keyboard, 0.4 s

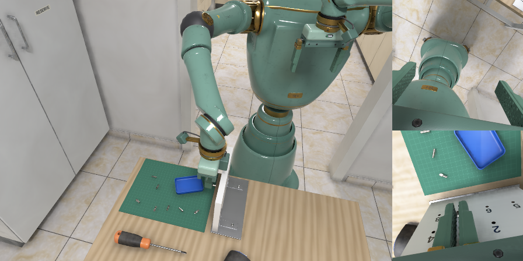R 45 615 444, -1 100 -4, 24 4 97, 6. L 353 395 700, 0 100 0, -100 0 -1, 110. Camera 1559, 1 68 73, 100 -1 0

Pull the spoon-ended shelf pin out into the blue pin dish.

R> a40 f14 w31 x6
